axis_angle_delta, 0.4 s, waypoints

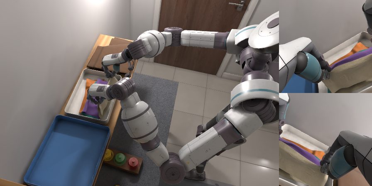R 747 85 467, 16 7 -99, 99 0 16, 0, tips 20 44 153, 30 59 154, 8 58 153. L 749 262 469, 16 -7 -98, -99 0 -16, 0, tips 19 -47 154, 30 -62 155, 6 -64 154. Base. Camera 420 898 1522, 10 -57 -82, -97 -23 4

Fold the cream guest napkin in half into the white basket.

right position: -0.1 0.0 -0.9; rotation: 0.39 -0.92 -0.06 0.2; gripper: 0.0; thumb: 0.4 2.9 -1.1; index: -0.1 -1.8 -0.9; middle: 0.0 -0.7 -0.4
left position: -0.1 0.0 -0.9; rotation: 0.36 -0.93 0.06 0.1; thumb: 0.6 -3.5 -1.5; index: -0.2 2.2 -1.0; middle: 0.1 0.9 -0.5
base: 0.0 0.0 0.0
